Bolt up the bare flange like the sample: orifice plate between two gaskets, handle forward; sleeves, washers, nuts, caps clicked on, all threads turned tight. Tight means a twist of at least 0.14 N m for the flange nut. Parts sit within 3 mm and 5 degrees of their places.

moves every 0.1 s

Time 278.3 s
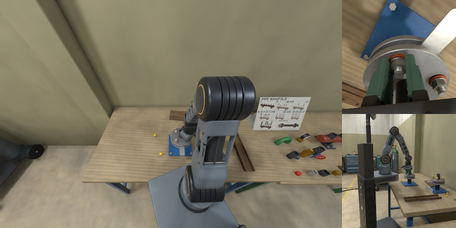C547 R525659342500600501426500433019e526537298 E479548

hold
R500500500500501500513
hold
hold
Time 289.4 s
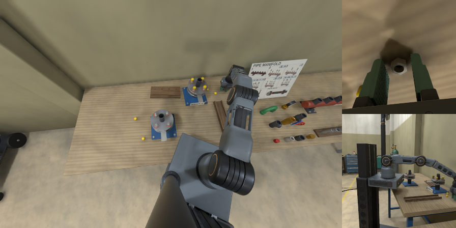C565 R606686393500600500599500486032e577604320 E522565

R500501500
hold
hold
R500500500500500500468
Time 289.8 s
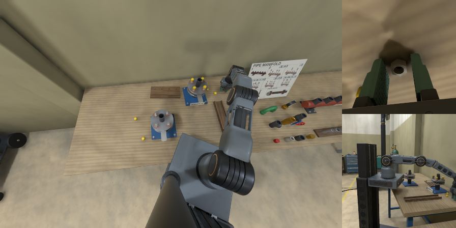C565 R606687393500600500599500486032e577605320 E522565

hold
hold
hold
hold
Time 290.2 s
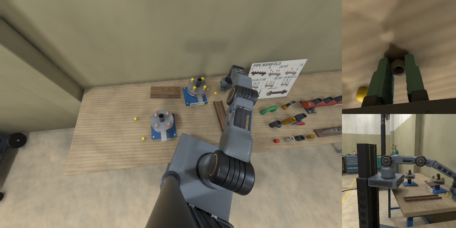C565 R606687393500600500599500486019e577605320 E522565

hold
hold
hold
R500485500500498500500
R500469500500494500500
